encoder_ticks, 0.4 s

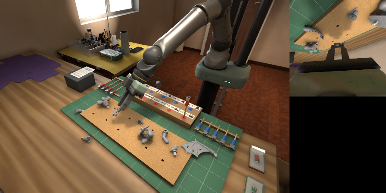R joints 0 49 -20 72 14 22 15, 794 -191 94, 59 -26 -77, 53 84 12, 20. Torso joints 448. Base. Camera 1122 138 491, -66 -44 -61, -56 83 0
2052,2603,1816,2869,2211,2299,2219,20,448,0,0,2048

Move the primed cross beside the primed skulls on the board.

2026,2606,1827,2903,2212,2264,2222,17,448,0,0,2048
